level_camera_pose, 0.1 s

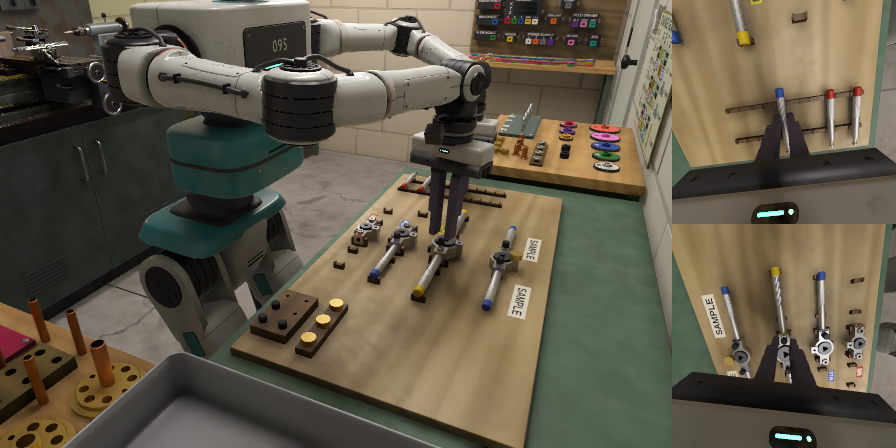R 190 396 774, 0 100 0, -75 0 66, 19. L 299 444 1093, 0 100 0, -90 0 43, 13. Base. Camera 483, 0 45 90, 100 0 0
R547599444500600500425500566019 L575611523500600500410500543013 B500500500

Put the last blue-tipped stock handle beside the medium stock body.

R547599444500600500425500566000 L575612523500600500410500543007
